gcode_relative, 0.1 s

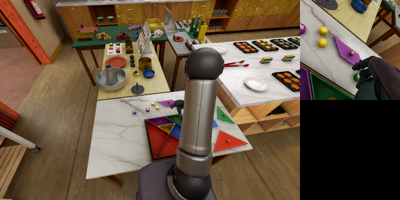R 493 -131 90, -8 2 -100, 100 2 -8, 71, tips 15 -12 123, 15 106 123, 6 43 76, -10 40 66, -21 39 60. Base. Camera 19 141 825, 64 -10 -76, -16 -99 0

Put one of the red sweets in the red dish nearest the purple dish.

G91 G1 X2.1 Y-2.2 Z0.2 A0.0 B0.0 C0.5 S61.0
M100 (thumb) 0.0 9.1 0.9
M100 (index) 0.0 -9.1 1.0
